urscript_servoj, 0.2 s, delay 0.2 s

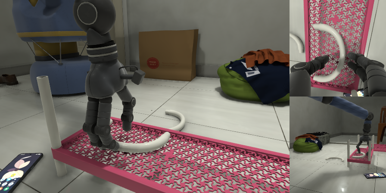R joints 89 4 115 64 72 5 -71, 845 -611 121, 4 11 -99, 3 -99 -11, 55, tips 0 -37 177, 15 39 179, -15 42 179. Torso joints 63. Camera 1091 -924 340, -45 83 -31, 88 47 -3
servoj([1.5523, 0.0691, 2.0095, 1.1180, 1.2485, 0.0933, -1.2426])
rq_move(163)
set_thumb([0.000, -0.037, 0.177])
set_index([0.015, 0.039, 0.179])
set_middle([-0.015, 0.042, 0.179])
set_torso([0.063])

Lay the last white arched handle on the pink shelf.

servoj([1.5986, -0.0758, 2.0252, 1.2379, 1.2135, 0.1151, -1.4516])
rq_move(157)
set_thumb([0.000, -0.041, 0.177])
set_index([0.015, 0.040, 0.179])
set_middle([-0.015, 0.040, 0.178])
